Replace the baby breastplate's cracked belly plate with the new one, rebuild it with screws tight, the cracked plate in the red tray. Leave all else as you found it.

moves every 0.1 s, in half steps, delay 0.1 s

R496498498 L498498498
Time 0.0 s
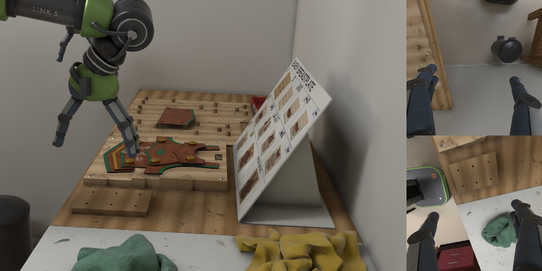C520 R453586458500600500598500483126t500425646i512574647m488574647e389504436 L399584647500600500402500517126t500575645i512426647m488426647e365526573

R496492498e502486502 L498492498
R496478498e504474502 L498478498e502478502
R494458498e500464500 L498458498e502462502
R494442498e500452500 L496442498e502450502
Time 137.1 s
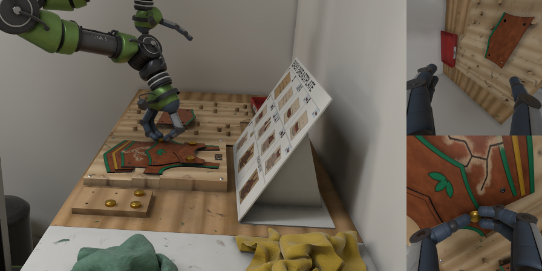C520 R476616547498600500408498538012t500486629i512514631m488515631e393531506 L473570631558581512421559485126t500575645i512426647m488426647e372530611

R498500502502400496500
R500500500502438496500
hold
hold
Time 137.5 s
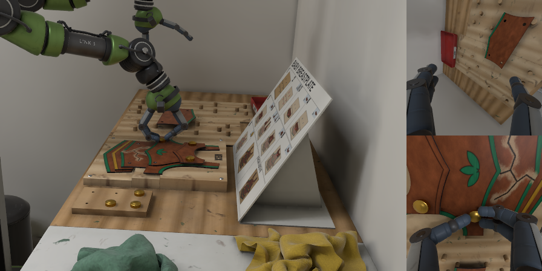C520 R476616547499600499401499486011t500486629i512514631m488515631e389531503 L473570631558581512421559485126t500575645i512426647m488426647e372530611

hold
hold
Rt500503499i500496498m500496498
R498498500502504498500t500501499i500499499m500499499
R500496500502522498500t500499500i500501500m500501500
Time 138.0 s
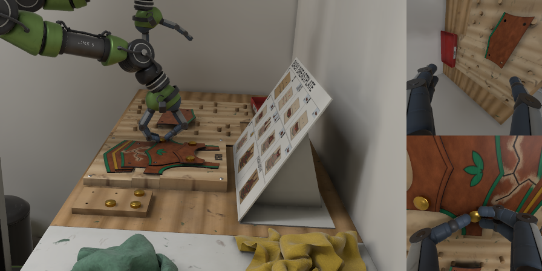C520 R476616547499600500401499485012t500485629i512515631m488515631e389531503 L473570631558581512421559485126t500575645i512426647m488426647e372530611

R498494500500544500500t500498500i500502500m500502500
R498494500500578500500t500496500i500504500m500504500
R500494500500608500500t500495500i500505500m500505500
R500496498500630498500
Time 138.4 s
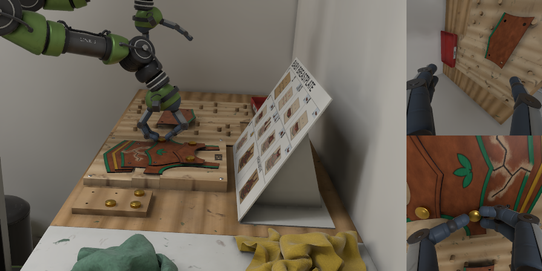C520 R476615547499600500405499530020t500481629i512519631m488519631e392531505 L473569631558581512421559485126t500575645i512426647m488426647e372530611

R502498500500642498500
R500498500498646498500t500498501
R500498498498646500500
R498498498498646500500
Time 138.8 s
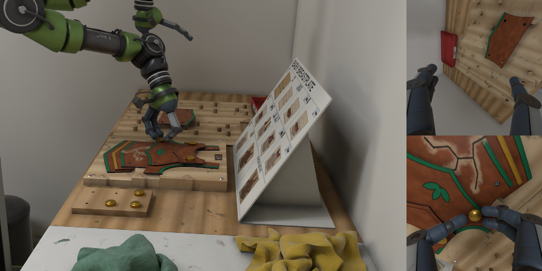C520 R476615547500600501449499586024t500479630i512520631m488520631e402530513 L473570631558581512421559485126t500575645i512426647m488426647e372530611

R496498498498646502500
R496498500500646502500
R496498498500646502500
R496498500500646502500
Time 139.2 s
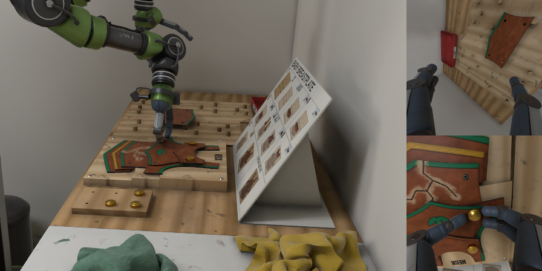C520 R476615547501600501540499592024t500479630i512520631m488520631e414527519 L473570631558581512421559485126t500575645i512426647m488426647e372530611

R498498498500646502500
R498498500500646502500
R498498498500646502500
R498498500500646502500
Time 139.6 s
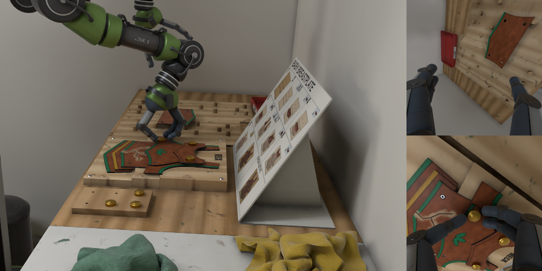C520 R476615547501600500595499531024t500479630i512520631m488520631e420525519 L473570631558581512421559485126t500575645i512426647m488426647e372530611

R498498500500646500500
R498498500500646500500
R496498498500646500500
R498498500502646500500
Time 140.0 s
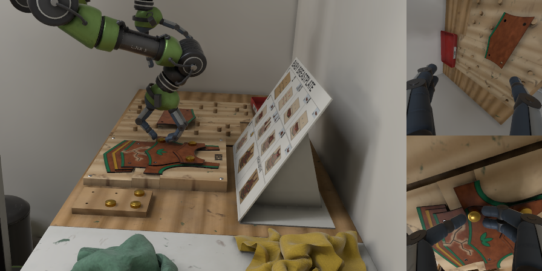C520 R476615547501600499591499459024t500479630i512520631m488520631e416527513 L473570631558581512421559485126t500575645i512426647m488426647e372530611

R498498500502646500500
R498498500502646500500
R498498500502646500500
R498500500502646500500
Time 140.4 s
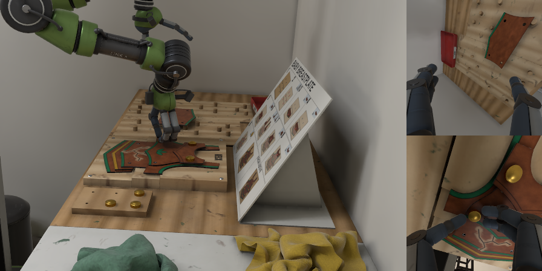C520 R476615547500600499530499405024t500479630i512520631m488520631e403530507 L473570631558581512421559485126t500575645i512426647m488426647e372530611

R498500500502644498500
R498502498500638498500
R498504498500628498500
R500504500502604496500
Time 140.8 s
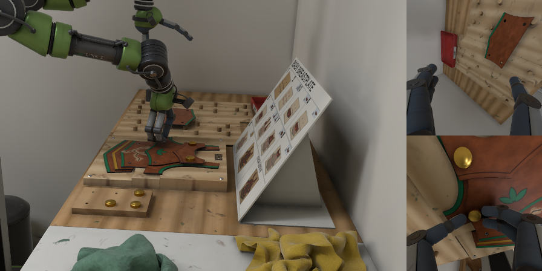C520 R476616547499600499452498412024t500479630i512520631m488520631e391531504 L473569631558581512421559485126t500575645i512426647m488426647e372530611

R500502502502564496500
hold
hold
R498500500
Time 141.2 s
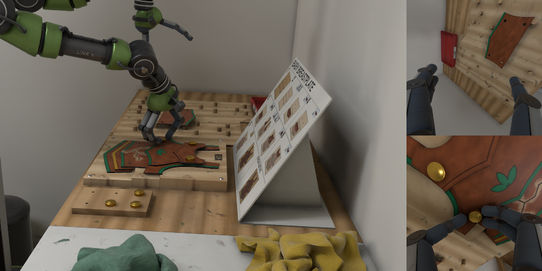C520 R476616548500600500429500429024t500479630i512520631m488520631e389531503 L473570631558581512421559485126t500575645i512426647m488426647e372530611

hold
Rt500504500i500496500m500496500
R498500498t500505500i500495500m500494500
R498500498500498500500t500505500i500495500
R498500498500496500500t500505500i500495500m500494500
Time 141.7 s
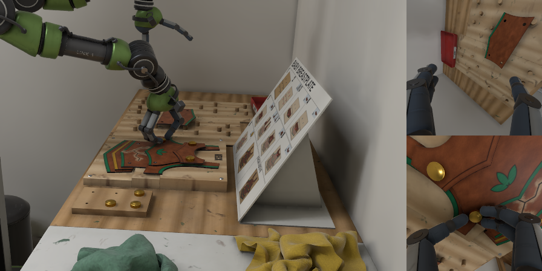C520 R476616547500600500430500429016t500483630i512516631m488516631e389531503 L473570631558581512421559485126t500575645i512426647m488426647e372530611

R498500500500490500500i500495500m500494500
R498500500500476500500t500501499i500499499m500499499
R498500500500456500500t500503497i500498498m500497497
R498500500500424500500t500506496i500497497m500496497
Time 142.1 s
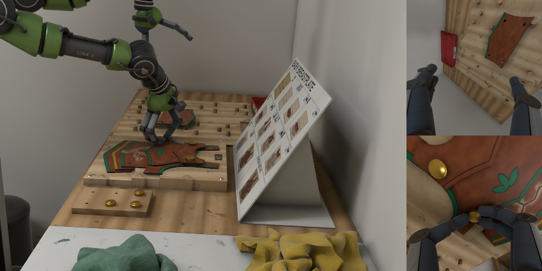C520 R476616547500600500442500418014t500484629i512515631m488515631e390531503 L473570631558581512421559485126t500575645i512426647m488426647e372530611

R498500500500392500500
R498498500500368500500t500505498
R498498500502356500500t500505498
R498498500502354500500i500496498
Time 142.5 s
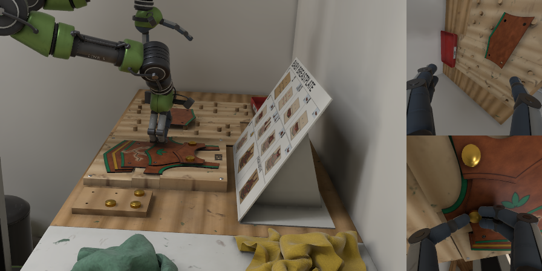C520 R476616547500600499501499400013t500484629i512515630m488515631e398531506 L473570631558581512421559485126t500575645i512426647m488426647e372530611

R498498500502354502500
R498498500500354502500
R498498500500354502500
R498498498498354500500
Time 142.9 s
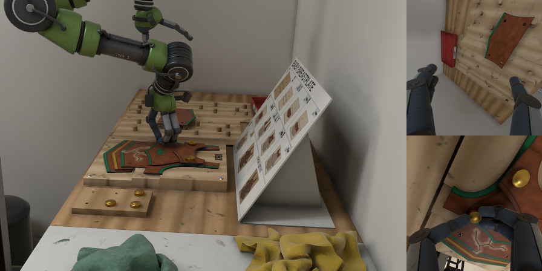C520 R476616547501600500582500442013t500485629i512515630m488515631e412528511 L473570631558581512421559485126t500575645i512426647m488426647e372530611

R498498498498354500500
R498498498498354500500
R498498498498354502500
R498498498498354502500
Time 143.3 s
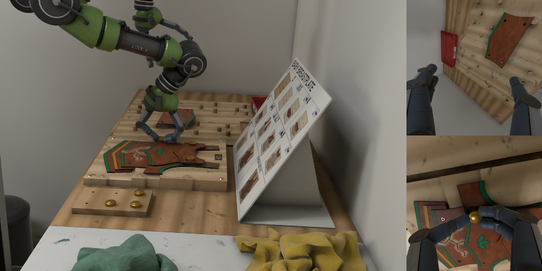C520 R475616547501600501599499512013t500485629i512515630m488515631e420525517 L473570631558581512421559485126t500575645i512426647m488426647e372530611

R498498498498354500500
R500498498498354500500
R500498498498354498500
R500498498498354498500
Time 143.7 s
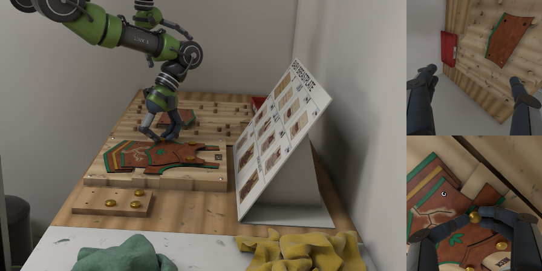C520 R475616547499600501550499587013t500485629i512515630m488515631e418525520 L473570631558581512421559485126t500575645i512426647m488426647e372530611

R500500498498352498500
R502500498498352498500
R502500498500352496500m500495497
R502500498500352496500
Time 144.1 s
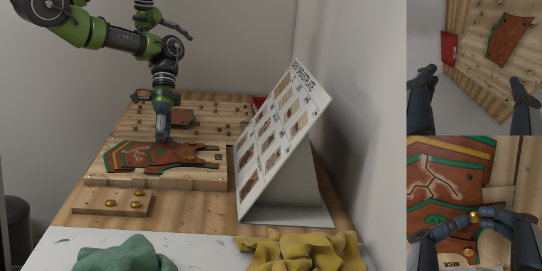C520 R476616547498600501479499598013t500485629i512515630m488515631e408529516 L473570631558581512421559485126t500575645i512426647m488426647e372530611

R500500500500352496500
R500500500500352496500
R500498500500354496500
R500500500502362496500
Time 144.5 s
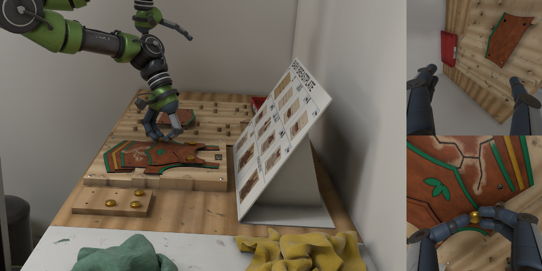C520 R476616547498600500408498540013t500485629i512515630m488515631e396531508 L473570631558581512421559485126t500575645i512426647m488426647e372530611

R498500500502370496500
R498500502502394496500
R500500500502434496500
R500500500
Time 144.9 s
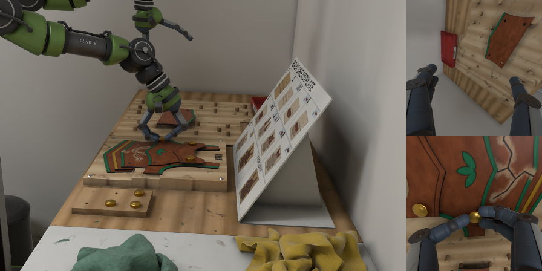C520 R476616547499600499401499486013t500485629i512515630m488515631e390531503 L473570631558581512421559485126t500575645i512426647m488426647e372530611

hold
hold
hold
Rt500504499
R498498500500504498500t500501499i500499499m500498499
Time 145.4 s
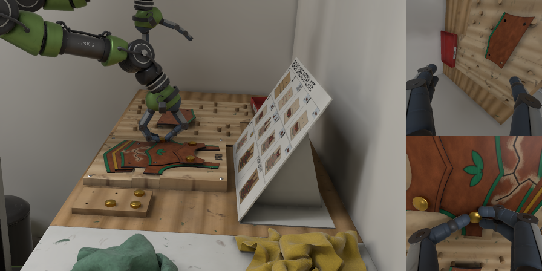C520 R476616547499600499401499484013t500485629i512515630m488515631e389531503 L473570631558581512421559485126t500575645i512426647m488426647e372530611

R500496500500520498500t500499500i500501500m500501500
R498494500500544498500t500498500i500502500m500502500
R498494500502578500500t500497500i500504500m500504500
R498494500500608500500t500496500i500504500m500504500
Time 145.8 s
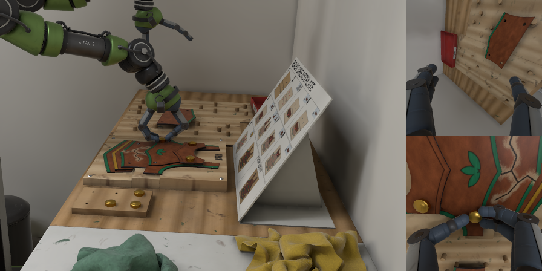C520 R476616547499600499400499499016t500483629i512516630m488516631e390531504 L473570631558581512421559485126t500575645i512426647m488426647e372530611

R500496498500630498500
R502496498498642498500m500502500
R502498498498646498500
R500498500498646500500
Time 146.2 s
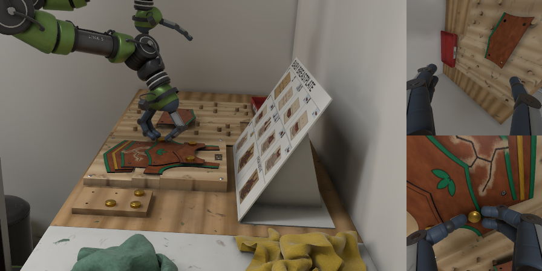C520 R476616547499600501432499574023t500479629i512519630m488520631e399530510 L473570631558581512421559485126t500575645i512426647m488426647e372530611

R498498500498646500500
R496498500500646500500
R496498498500646500500
R496498498500646502500
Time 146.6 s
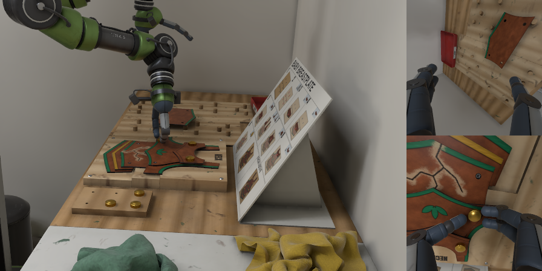C520 R476616547501600501499499600023t500479629i512520630m488520631e411528518 L473570631558581512421559485126t500575645i512426647m488426647e372530611

R496498498500646502500
R498498498500646502500
R498498498500646502500
R498498500500646502500
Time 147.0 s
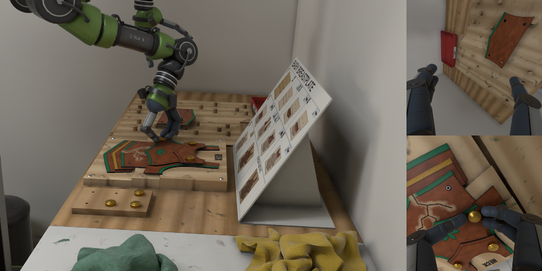C520 R476616547501600501574499567023t500479629i512520630m488520631e419525519 L473570631558581512421559485126t500575645i512426647m488426647e372530611

R498498500500646502500
R498498500500646502500
R498498500500646500500
R496500500502646500500
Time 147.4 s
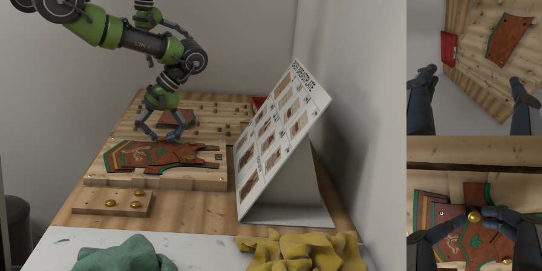C520 R476615547501600500599499490023t500479629i512520630m488520631e418526515 L473570631558581512421559485126t500575645i512426647m488426647e372530611

R498500500502646500500
R498500500502646500500
R498498500502646500500
R498498500502646500500
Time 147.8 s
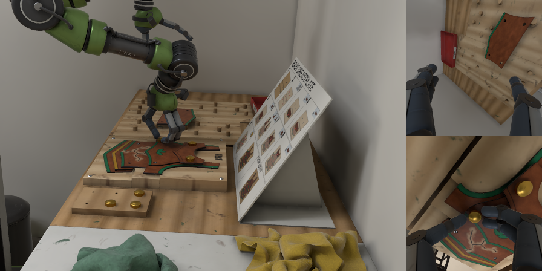C520 R476616548500600499558499419023t500479629i512520630m488520631e407529509 L473570631558581512421559485126t500575645i512426647m488426647e372530611

R498498500502646500500
R500500498500644498500
R500502498500636498500
R500504498500624498500
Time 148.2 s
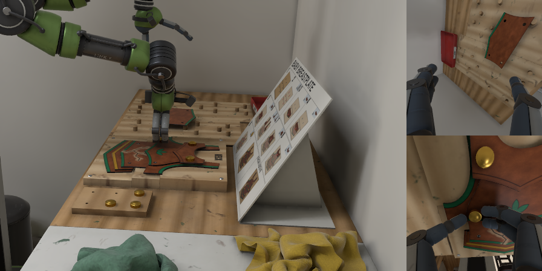C520 R476616547499600499469499405023t500479629i512520630m488520631e394531505 L473569631558581512421559485126t500575645i512426647m488426647e372530611

R500504500502604496500
R498504502502566496500
R498502502
hold
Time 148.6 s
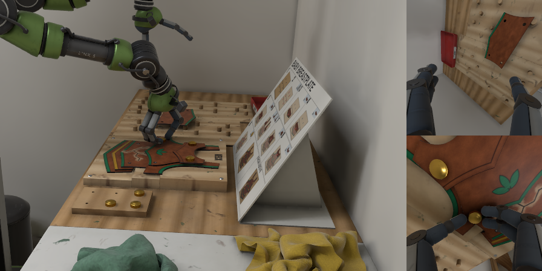C520 R476617547500600500430500429023t500479629i512520630m488520631e389531503 L473570631558581512421559485126t500575645i512426647m488426647e372530611

hold
hold
Rt500502500i500498500m500497499
R496500498t500505500i500495500m500495499
R496500498500498500500t500501500i500500501m500499500
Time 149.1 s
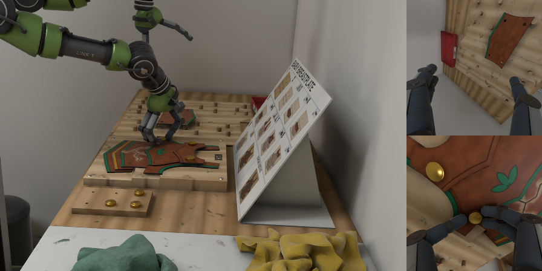C520 R476617547500600500430500429019t500481630i512517630m488517630e389531503 L473570631558581512421559485126t500575645i512426647m488426647e372530611

R498502498500496500500t500503498i500498499m500498499
R498502498500494502500
R498500500500490500500t500504498i500497499m500497499
R498500500500476500500
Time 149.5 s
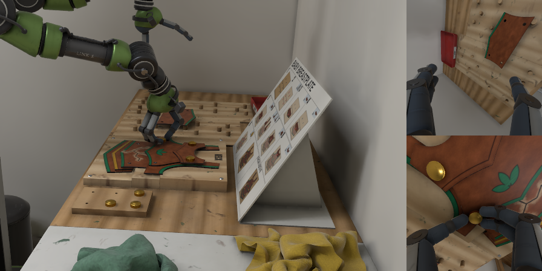C520 R476617547500600500432500427017t500482628i512516630m488516630e389531503 L473570631558581512421559485126t500575645i512426647m488426647e372530611

R496498500500454500500
R498498500500420500500t500503499i500498499
R498498500500388500500t500503499i500497499m500498499
R498498500500366500500t500504499m500497499
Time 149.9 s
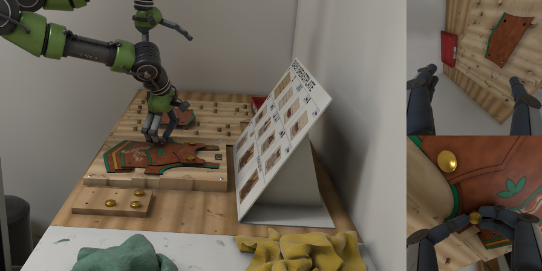C520 R476617547500600499473499404014t500484628i512515630m488515630e393531504 L473570631558581512421559485126t500575645i512426647m488426647e372530611

R498498500502356500500i500497499
R498496500502354500500t500505498i500496499m500496499
R498498500502354502500t500506498
R498498498500354502500t500506497i500495498m500495498
